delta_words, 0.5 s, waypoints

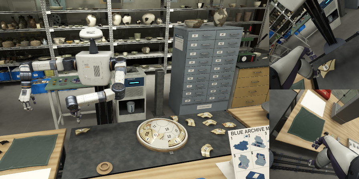R -750 636 1188, 2 94 34, -7 34 -94, 46, tips 15 16 124, 24 77 125, 7 78 125, -10 40 66, -22 39 60. L -420 741 1161, 0 100 0, 22 0 -97, 46, tips 15 -16 124, 24 -77 125, 6 -77 125, -10 -40 67, -21 -39 60. Base. Camera 849, -1 40 92, 100 2 0

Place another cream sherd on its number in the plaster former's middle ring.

R right 1 close 1t500500500m500501500r500500499l500500500 L right 12 down 88 near 2 tipright 1 open 1t500500500i500500500r500500500l500500500 B500500500
